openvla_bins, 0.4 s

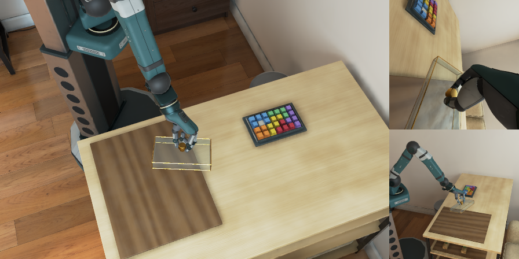R -40 56 1430, -18 81 56, 90 36 -24, 10, tips 16 29 124, 16 64 125, 6 44 63. Base. Camera 1372, -2 -51 -86

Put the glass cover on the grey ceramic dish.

190 103 142 134 118 107 0 128 128 128 128 128 128 128 128 128 128 128 128
